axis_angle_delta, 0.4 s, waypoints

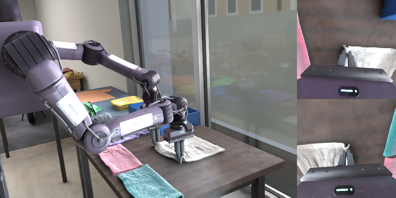R 569 -120 26, 1 0 -100, -100 0 -1, 4. L 562 67 25, 0 0 -100, 100 -1 0, 8. Base. Camera 6 -1051 544, 42 87 -25, 89 -45 -8

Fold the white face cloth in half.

right position: -5.6 1.1 0.0; rotation: -0.05 0.92 -0.38 0.1; gripper: 0.0
left position: -5.5 1.1 0.1; rotation: -0.42 0.77 -0.48 0.1; gripper: 0.6
base: 0.0 0.0 0.0
